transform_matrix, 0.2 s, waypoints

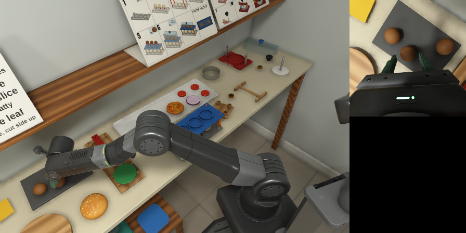R 395 725 61, 21 37 -91, 87 -50 0, 61. Base. Camera -302 415 935, 69 -19 -70, -32 -95 -5
matrix: 0.450 0.869 0.208 0.395 0.787 -0.496 0.367 0.725 0.422 -0.001 -0.907 0.061; gripper: 0.061
base: 0.000 0.000 0.000

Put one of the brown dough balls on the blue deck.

matrix: 0.450 0.869 0.208 0.399 0.787 -0.496 0.367 0.733 0.422 -0.001 -0.907 0.045
